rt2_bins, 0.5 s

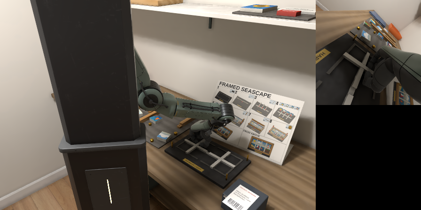R 210 -393 14, 4 -5 -100, 79 61 0, 2, tips 23 39 129, 25 68 130, 8 54 76, -13 52 68. Base. Camera -776 -137 782, 88 -5 -47, -7 -100 -3

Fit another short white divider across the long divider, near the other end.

0 128 128 129 128 128 128 245 127 123 130 127 133 130 128 128 128 128 128 128 128 128 128
